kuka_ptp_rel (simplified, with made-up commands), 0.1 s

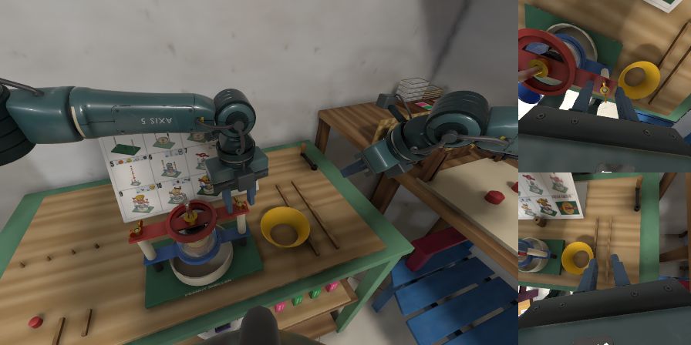R joints 105 63 -105 117 -98 53 23, 500 -206 237, 48 32 -82, 56 -83 0, 25. L joints 99 21 -100 96 -83 83 100, 446 42 188, 0 0 -100, 44 -90 0, 40. Torso joints 373. Base. Head 0 40. Camera 114 0 551, 77 0 -64, 0 -100 0

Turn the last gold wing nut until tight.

L: PTP_REL {A1 -0.03, A2 -0.03, A3 -0.01, A4 -0.06, A5 0.04, A6 0.01, A7 -0.02}
L: GRIP(35.0)
